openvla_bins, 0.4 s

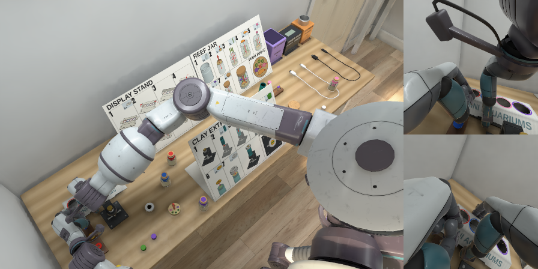R -444 256 1227, 1 55 84, -70 -59 39, 89, tips 21 5 153, 30 112 155, 6 118 155. L -464 284 1174, -5 -21 98, 92 36 13, 0, tips 29 -55 100, 26 -59 153, 8 -54 93. Base. Camera 1185, 0 -56 -83

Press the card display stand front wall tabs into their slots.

128 128 128 128 128 128 167 127 127 128 128 126 128 128 127 128 128 129 130 128 129 128 0 128 128 128 128 128 128 128 128 128 128 128 128
